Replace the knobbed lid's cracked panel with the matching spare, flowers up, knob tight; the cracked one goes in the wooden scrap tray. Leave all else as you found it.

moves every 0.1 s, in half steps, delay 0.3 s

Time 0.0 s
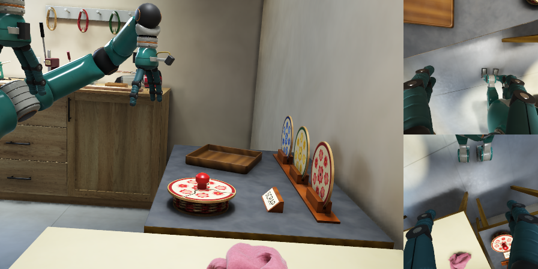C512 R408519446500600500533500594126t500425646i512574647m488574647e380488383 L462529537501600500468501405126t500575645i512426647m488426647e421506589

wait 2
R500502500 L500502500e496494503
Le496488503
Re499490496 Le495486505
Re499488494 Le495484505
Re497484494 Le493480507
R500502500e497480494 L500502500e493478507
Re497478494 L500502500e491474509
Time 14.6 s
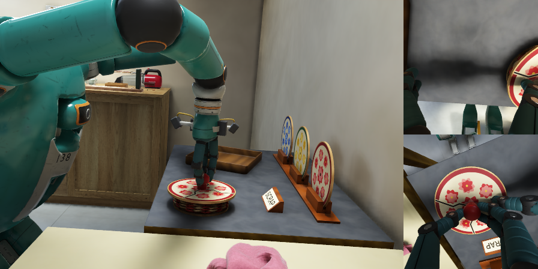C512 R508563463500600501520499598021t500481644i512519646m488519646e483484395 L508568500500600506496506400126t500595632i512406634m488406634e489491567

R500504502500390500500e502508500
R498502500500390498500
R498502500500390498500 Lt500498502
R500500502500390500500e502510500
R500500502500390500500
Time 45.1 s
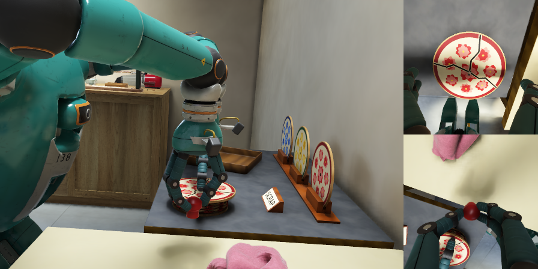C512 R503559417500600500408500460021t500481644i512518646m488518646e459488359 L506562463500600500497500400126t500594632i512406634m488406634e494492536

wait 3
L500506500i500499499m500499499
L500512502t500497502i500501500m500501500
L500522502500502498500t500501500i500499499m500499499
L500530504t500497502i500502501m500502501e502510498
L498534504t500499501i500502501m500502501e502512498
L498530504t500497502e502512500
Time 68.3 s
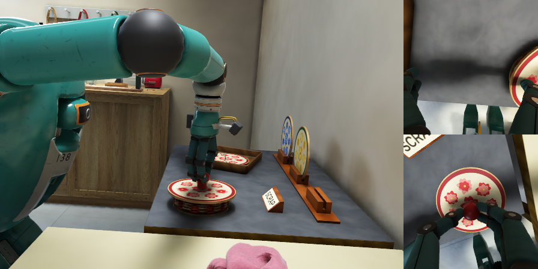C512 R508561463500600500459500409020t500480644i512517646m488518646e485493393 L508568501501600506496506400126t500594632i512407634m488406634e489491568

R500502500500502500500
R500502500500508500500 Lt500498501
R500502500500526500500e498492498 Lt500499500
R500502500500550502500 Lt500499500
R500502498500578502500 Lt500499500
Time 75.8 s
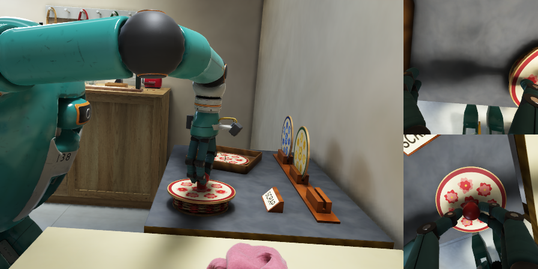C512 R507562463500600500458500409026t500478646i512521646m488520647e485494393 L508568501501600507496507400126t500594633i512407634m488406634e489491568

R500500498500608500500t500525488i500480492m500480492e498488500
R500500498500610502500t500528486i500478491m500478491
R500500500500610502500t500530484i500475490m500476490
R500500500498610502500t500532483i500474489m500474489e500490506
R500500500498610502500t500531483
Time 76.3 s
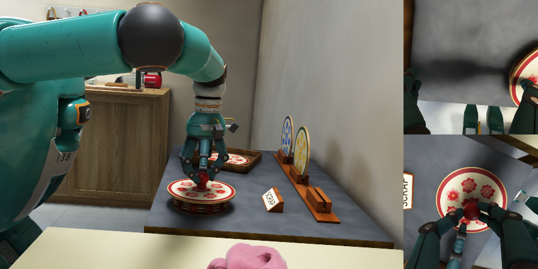C512 R508562463500600500404500473022t500481645i512519646m488519646e484491393 L508568501501600507496507400126t500595632i512407634m488406634e489491568

R500500500500610500500
R500500498500608500500e498488502
R498500500500608500500
R498500500500610500500e498488504
R500500500500610502500
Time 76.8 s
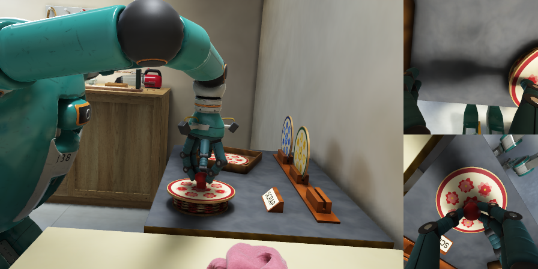C512 R508562463500600500429500570021t500481645i512519646m488519646e484489394 L508568501501600507496507400126t500594632i512407634m488406634e489491568

R500500500500610502500e498486504
R498502500498610502500 Lt500499500
R500500500498610502500
R500500502500610500500e498486506
R500502500500610500500
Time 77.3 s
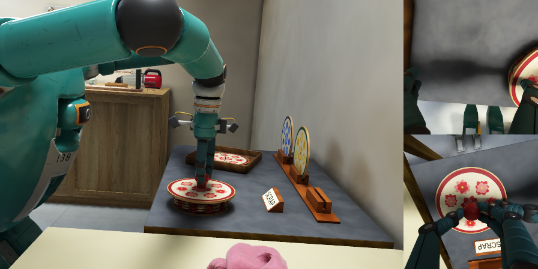C512 R507562463500600500524500597021t500481645i512519646m488519646e484486394 L508568501501600506496506400126t500595632i512407634m488406634e489491568

R500502502500610502500e499484508
R500502502500610502500
R500502500498608500500
R500502500498610502500e499486512
R500502500500610502500
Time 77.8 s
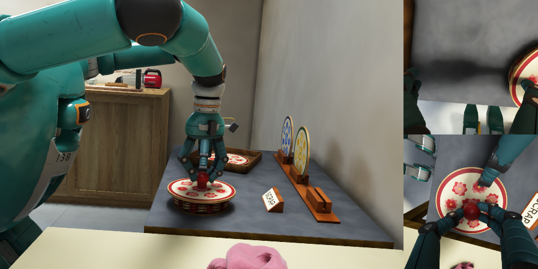C512 R507562463500600500596500528021t500481645i512519646m488519646e483482396 L508568501501600507496507400126t500595632i512407634m488406634e489491568

R502502500500610500500e497482510 Lt500499502
R502502500500610502500
R502500500500610502500 Lt500498502
R502500500500606500500t500524489i500480492m500480492e497484510
R502500500500592500500t500509497i500493498m500493498
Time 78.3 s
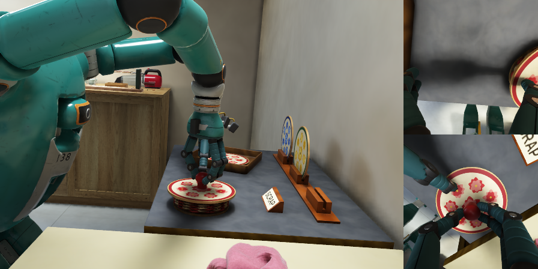C512 R507562463500600500572500431021t500481645i512519646m488519646e482478398 L508568501501600506496506400126t500595632i512407634m488406634e489491568

R500500500500570500500t500499500i500501500m500501500
R500500500500538500500t500498500i500502500m500502500
R500502500500506502500t500497500i500503500m500503500
R500502500500474500500t500497500i500504500m500504500e500500500
R498500500502446500500t500489500i500512500m500511500
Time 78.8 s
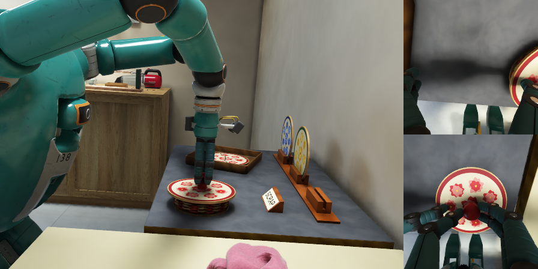C512 R508562463500600500499500400025t500479645i512520646m488520647e482474400 L508568501501600506496507400126t500595633i512407634m488406634e489491568

R498498502502418500500i500509500
R500500500500400500500t500493500m500507500e503516490
R500500498500394498500
R498500498500392498500e503516492
R498500498500390500500
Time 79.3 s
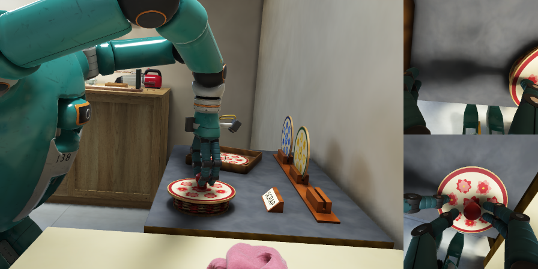C512 R507562463500600500544500410045t500468645i512531646m488531647e482476399 L508568501501600506496507400126t500595633i512407634m488406634e489491568

R500500500500390500500e504516494
R502502500502390500500 Lt500498500
R500500498502390500500e501512492
R500500498500390500500
R500500500500390498500 Lt500499501
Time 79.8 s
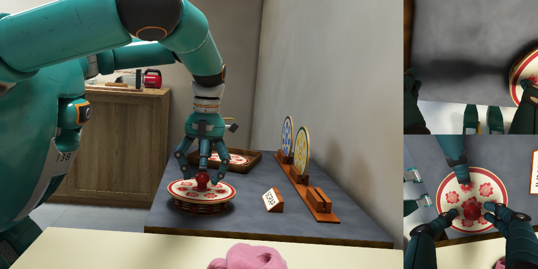C512 R507562463500600500600500492047t500468645i512531646m488532647e483480397 L508568501501600506496506400126t500594633i512407634m488406634e489491568

R502502500500392498500e502512494
R502500498500390500500
R502500500500390500500
R502500500500390500500e502510498
R502500500500390500500
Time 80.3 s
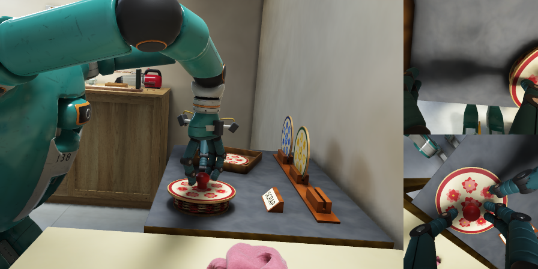C512 R507562463500600500557500582047t500468645i512531646m488532647e483484395 L508568501501600507496507400126t500594632i512407634m488406634e489491568

R502500500500392498500e502510500
R502502500502392498500
R500500502502390500500e502510500
R500500502500390500500
R502498502500390498500
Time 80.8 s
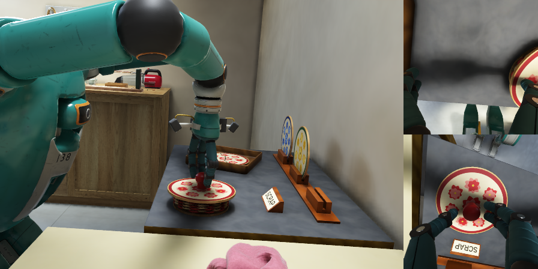C512 R508562463500600500458500591047t500468645i512531646m488532647e484488394 L508568501501600506496506400126t500594632i512407634m488406634e488491568

R502500502500392498500e502508502
R500500502500392500500
R498500502500390500500e502508502
R498502500500390500500t500504500i500496500m500496500 Lt500499502
R500500502502390498500t500505500i500495500m500495500e500504498
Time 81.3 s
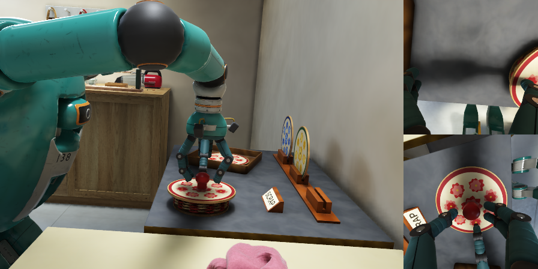C512 R508562463500600500400500510047t500468645i512531646m488532647e484491394 L508568501501600506496506400126t500594632i512407634m488406634e489491568

R500500502502394498500t500505500m500495500
R500500500500410500500t500505500i500495500m500495500
R498502500500430500500t500505500i500495500m500495500
R500500500500460500500t500505500i500495500m500495500
Rt500505500i500495500m500495500 Lt500499500
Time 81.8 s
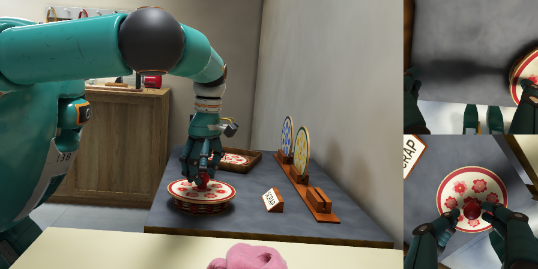C512 R508562463500600500439500420038t500472645i512527646m488527647e485493393 L508568501501600506496506400126t500595633i512407634m488406634e488491568

Rt500505500i500495500m500495500
Rt500505500i500501500m500495500 Lt500499500
Rt500499500i500501500m500495500
Rt500512496i500490497m500491497
R500502500500504500500t500521491i500481494m500484494
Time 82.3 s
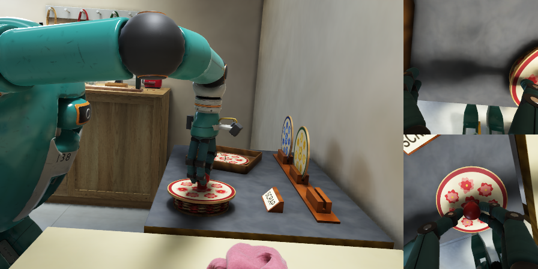C512 R508562463500600500461500408025t500479646i512522647m488521647e485494393 L508568501501600507496507400126t500595632i512407634m488406634e489491568

R500500500500528500500t500521491i500483495e500494502
R502500500500556500500t500523489i500482494m500482493
R502500500500582500500
R502500500500600500500e498488502 Lt500498501
R502500500500608500500t500524489i500481493m500481492
R502500498500610500500t500527487i500479492m500479491
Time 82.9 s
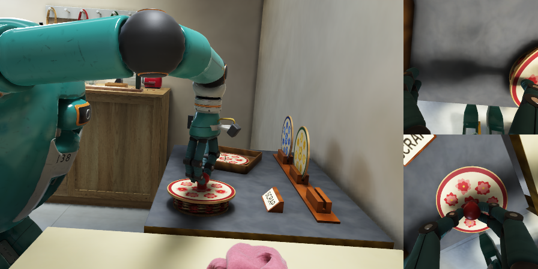C512 R508562463500600500442500419022t500481645i512520646m488519647e485493394 L508568501501600506496506400126t500595632i512407634m488406634e489492568

R502500498500610502500t500529484i500476490m500476489e498490498
R502500498500610502500t500531483i500475490m500475489
R502500498500610500500
R500500498500608500500e498488502
R500500498500608502500 Lt500499501
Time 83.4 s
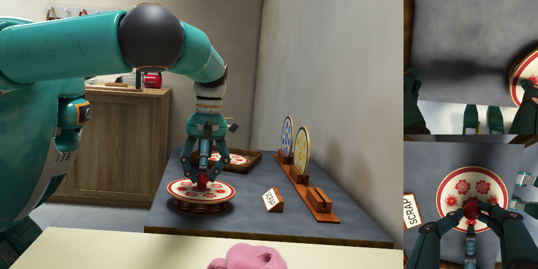C512 R508562463500600500400500505021t500481645i512520646m488519646e484491394 L508568501501600506496506400126t500594632i512407634m488406634e489491568

R500500498498610502500e498486502
R500500498498610502500
R498500498500610500500
R498500498500610500500e496484500
R498500500500610500500
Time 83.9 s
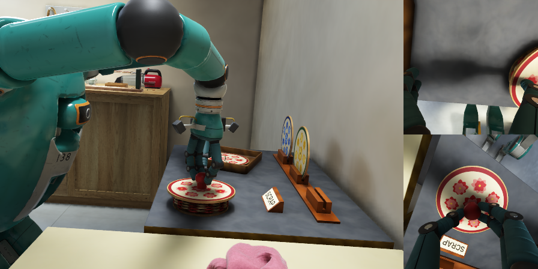C512 R508562462500600500454500589021t500482645i512520646m488519646e484488394 L508568501501600506496506400126t500594632i512407634m488406634e489491568

R498500500498610502500
R498502500500608502500e498486504
R498500500500608500500
R498500500498610502500
R500500502498610502500e501488508
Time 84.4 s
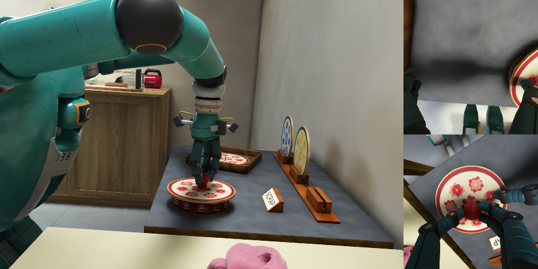C512 R507562462500600500553500585021t500482645i512520646m488519646e483485394 L508568501501600506496506400126t500594632i512407634m488406634e488491568

R500500502500610500500
R498500502500610500500e496484506
R498502502500610502500
R500500502500610502500e497480512
R502500502500610502500
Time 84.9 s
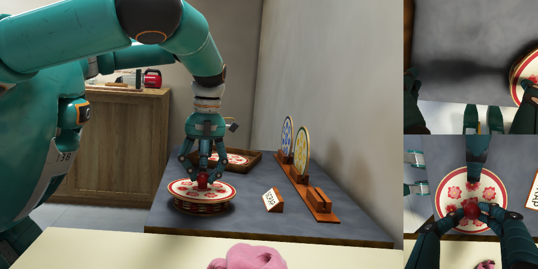C512 R507562463501600500599499486021t500482645i512520646m488519646e483480397 L508568501501600506496506400126t500595632i512407634m488406634e489491568

R502500502500610502500
R502500502500606502500t500523489i500481493m500481492e497484508 Lt500498502
R502500502500590500500t500508497i500493498m500493498
R502500500500570500500t500499500i500501500m500501500
R500500500500538500500t500498500i500502500m500502500
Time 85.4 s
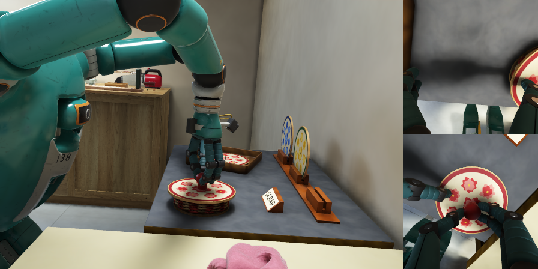C512 R507562463500600500547500412021t500482645i512520646m488519646e482477399 L508568501501600506496506400126t500595632i512407634m488406634e489491568

R500500500500506500500t500498500i500503500m500503500
R500500500500474500500t500497500i500504500m500504500
R502500498500446500500t500489500i500511500m500512500e502508494
R500502498500418500500i500508500m500510500
R500500500502400500500e503516492 Lt500499501
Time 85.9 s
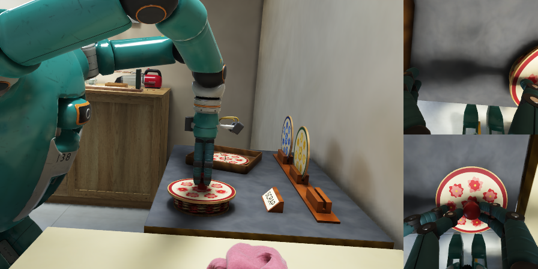C512 R507562463500600500501500400028t500478645i512523647m488522647e482475400 L508568501501600506496506400126t500594633i512407634m488406634e489491568

R498500500500394500500 Lt500499500
R500500498500392500500
R500500498500390500500e501512490
R500500498502390500500
R500500500502390500500
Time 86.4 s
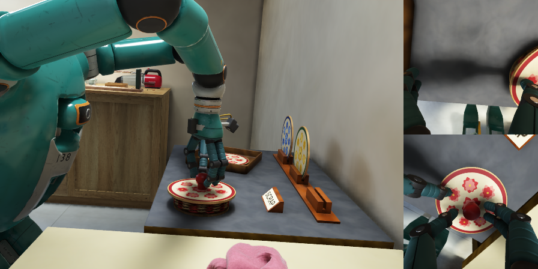C512 R507562463500600500569500428047t500468645i512532647m488532647e483478398 L508568501501600506496506400126t500594633i512407634m488406634e489491568

R500502498500390500500e504512494
R500500500500390498500 Lt500499501
R500500498500390498500
R502500498500390500500e502512496
R502500500500392500500
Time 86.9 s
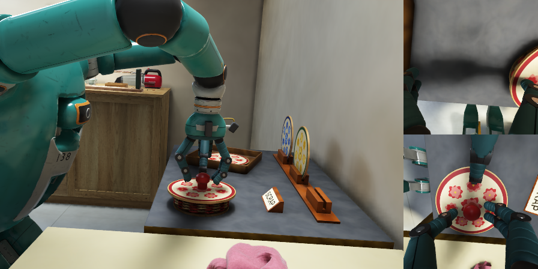C512 R507562463500600500597500523048t500467645i512532647m488532647e483482396 L508568501501600506496506400126t500594632i512407634m488406634e489491568

R502500500502390500500
R502502500502390500500e502514494
R502500500500390498500
R502500500500390498500e502510500
R502500500500390500500
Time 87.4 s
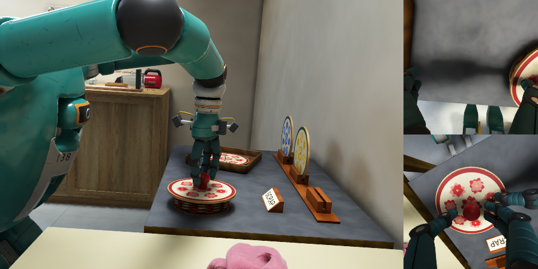C512 R508562462500600500529500596048t500467645i512532647m488532647e484486394 L508568501501600506496506400126t500595632i512407634m488406634e488491568

R502500502500392500500e502510500
R500502502500392498500
R500498502502390498500e500504496
R500500500500390500500
R500500502500390500500
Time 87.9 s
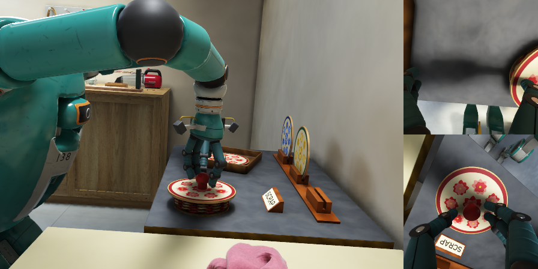C512 R508562462500600500432500573048t500467645i512532647m488532647e484489394 L508568501501600507496507400126t500595632i512407634m488406634e489491568

R500500502500390500500e502508502
R500502502500392498500t500504500i500496500m500496500
R500500502502392498500i500495500m500495500
R500500502502392500500t500504500i500495500m500495500e500506498
R500500500500408500500t500504500i500495500m500495500
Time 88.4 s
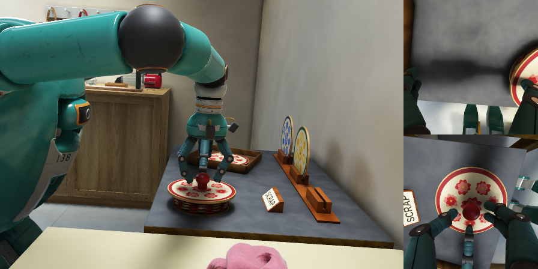C512 R508562463500600500402499478048t500467645i512532647m488532647e485492394 L508568501501600506496507400126t500595632i512407634m488406634e489491568

R498500500500430500500t500504500i500495500m500495500
R498502500500462500500t500504500i500495500m500495500
R500500500500488500500t500504500i500495500m500495500
Rt500504500i500495500m500495500
Rt500504500i500495500m500495500
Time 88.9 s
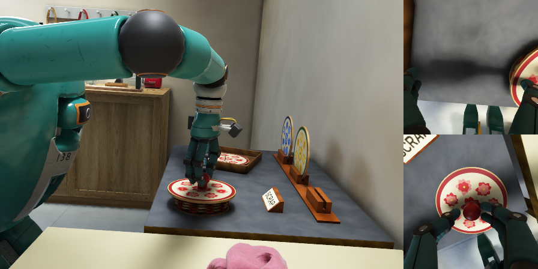C512 R508562463500600500456500410035t500473645i512525647m488525647e485494393 L508568501501600506496506400126t500595632i512407634m488406634e488491568

Rt500504500i500500499m500495500
Rt500505499i500496499m500496499
Rt500517493i500486495m500487495
R502500500500502500500t500527487i500477491m500478490
R502500500500508500500t500522490i500481493m500482493
R500498500500528500500t500522490i500481493m500482493
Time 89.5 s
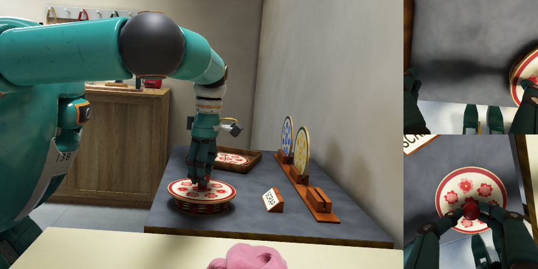C512 R508562463499600500461500408025t500478645i512520646m488519647e485494393 L508568501501600506496506400126t500595632i512407634m488406634e488491568

R500498500500554500500t500523490e498488498
R502498500500580500500i500480493m500481493
R502498500500598500500t500524489i500480492m500481492
R500500498500608500500t500525488i500479492m500480492
R500500498500610500500t500528486i500477490m500478490e498488500
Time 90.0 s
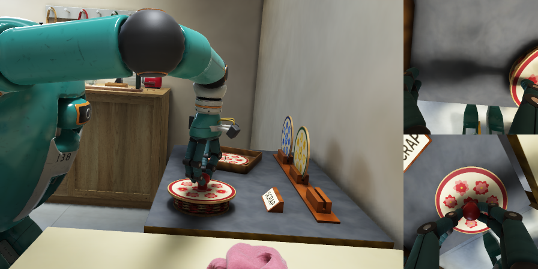C512 R508562463500600500435500424022t500480645i512519646m488518646e485493393 L508568501501600506496506400126t500595632i512407634m488406634e489491568

R500500500500610502500t500531484i500475489m500475489 Lt500498502
R500498500500610502500i500474489
R500500498498610502500e498486502
R500500498498608500500
R500498500500610500500
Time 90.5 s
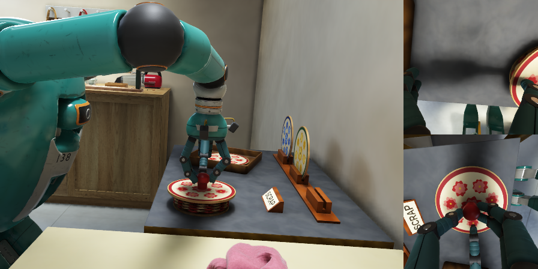C512 R508562463500600501401500516021t500480644i512519646m488518646e484491393 L508568501501600506496506400126t500595632i512407634m488406634e489491568

R500498500500610502500e498490500 Lt500499501
R500500500500610502500
R498498500500610500500e498486504 Lt500499500
R498498500500610500500
R500498500500610502500e498486506
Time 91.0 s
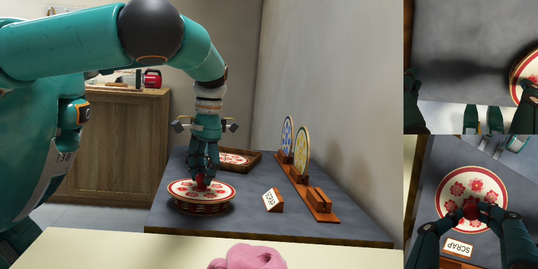C512 R508562463500600500463500593021t500480644i512519646m488518646e484489394 L508568501501600506496506400126t500594633i512407634m488406634e489491568

R500500500500608502500 Lt500499500
R498500502500608500500
R498500500498610500500e498486504
R500500500500610502500
R500500502500610502500e498484506
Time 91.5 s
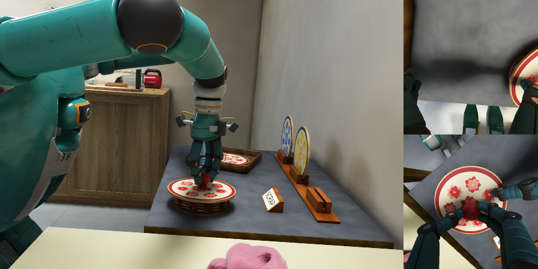C512 R508563463500600500562500579021t500480645i512519646m488518646e484485395 L508568501501600507496507400126t500594632i512407634m488406634e488491568

R500498502500610502500 Lt500499501
R500500502500608500500
R500500500500610500500e496484506 Lt500499501
R502500500500610502500
R502500502500610502500e497480512
